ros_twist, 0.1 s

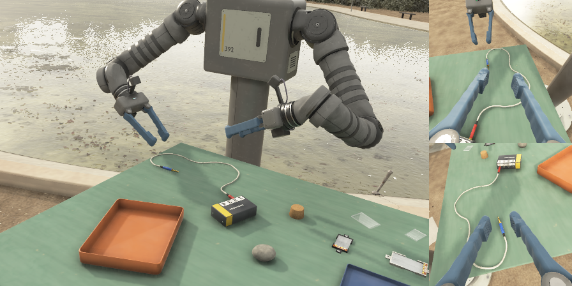R 473 -95 99, 14 81 -57, 98 -18 -2, 36. L 440 147 166, -13 -86 -48, -94 26 -22, 43. Camera 1339 522 533, -83 -41 -39, -46 88 6

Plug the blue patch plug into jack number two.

right_twist: {linear: {x: 0.000, y: 0.033, z: -0.027}, angular: {x: -0.06, y: -0.08, z: 0.19}}
right_gripper: {position: 0.033}
left_twist: {linear: {x: 0.070, y: -0.191, z: -0.117}, angular: {x: 0.32, y: 0.17, z: -0.40}}
left_gripper: {position: 0.040}
